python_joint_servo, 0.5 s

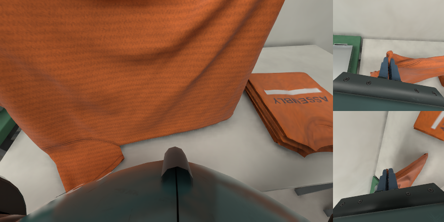R joints 136 49 -83 90 -70 91 -84, 459 -202 1254, 55 32 -77, -52 -58 -62, 4. L joints 154 75 -89 114 -79 97 37, 361 335 1244, 79 -7 -61, -10 -100 0, 5. Torso joints 287. Base. Head 3 50. Camera 106 4 1211, 64 3 -77, 5 -100 0
right.servo_j([2.366, 0.853, -1.456, 1.569, -1.215, 1.588, -1.469])
right.gripper.move(0.004)
left.servo_j([2.683, 1.315, -1.556, 1.995, -1.376, 1.696, 0.641])
left.gripper.move(0.005)
torso.move(0.287)
base.move(0.000, 0.000, 0.000)
head.move(0.053, 0.872)

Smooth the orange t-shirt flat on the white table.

right.servo_j([2.365, 0.849, -1.452, 1.563, -1.217, 1.591, -1.469])
right.gripper.move(0.001)
left.servo_j([2.672, 1.309, -1.539, 1.989, -1.376, 1.704, 0.641])
left.gripper.move(0.007)
torso.move(0.340)
base.move(0.000, 0.000, -0.001)
head.move(0.053, 0.869)
